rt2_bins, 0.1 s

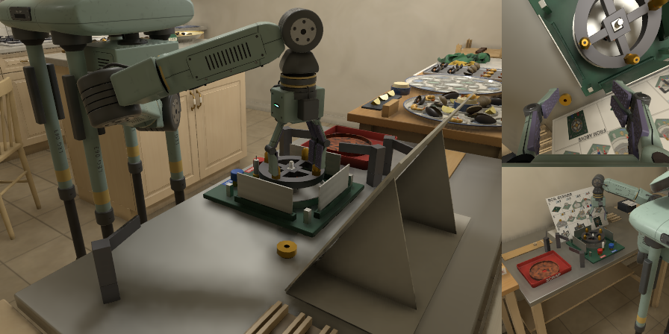R 718 -49 140, -1 0 -100, 42 91 0, 83. Base. Camera 1114 -643 445, -60 70 -40, 76 64 -2

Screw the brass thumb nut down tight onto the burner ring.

0 137 112 124 128 128 139 149 128 128 128
